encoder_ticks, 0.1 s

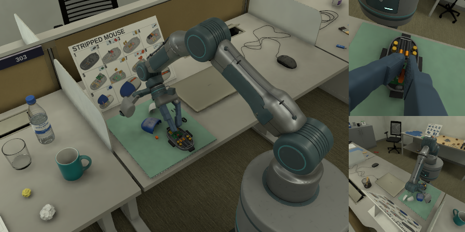R joints -10 55 81 11 93 8, 475 129 51, -77 6 -64, 6 100 3, 6. Torso joints 84. Base. Camera -283 645 981, 60 -41 -69, -58 -81 -3
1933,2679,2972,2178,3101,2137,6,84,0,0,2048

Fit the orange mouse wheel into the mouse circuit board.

1933,2680,2972,2177,3101,2137,6,84,0,0,2048
